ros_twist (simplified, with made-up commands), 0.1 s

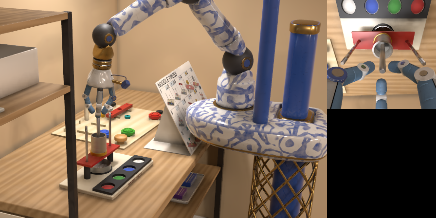R 433 381 223, 11 -2 -99, 55 83 4, 26, tips 0 -21 147, 18 10 147, -18 10 146. Base. Camera -262 1713 725, 32 -90 -31, -94 -34 3

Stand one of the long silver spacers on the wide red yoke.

twist: {linear: {x: 0.042, y: -0.079, z: 0.126}, angular: {x: 0.00, y: 0.00, z: 0.00}}
gripper: {position: 0.030}
thumb: {thumb_x: 0.000, thumb_y: -0.040, thumb_z: -0.002}
index: {index_x: 0.030, index_y: 0.021, index_z: 0.000}
middle: {middle_x: -0.028, middle_y: 0.019, middle_z: 0.000}
cmd_vel: {linear: {x: 0.000, y: 0.000}, angular: {z: 0.00}}
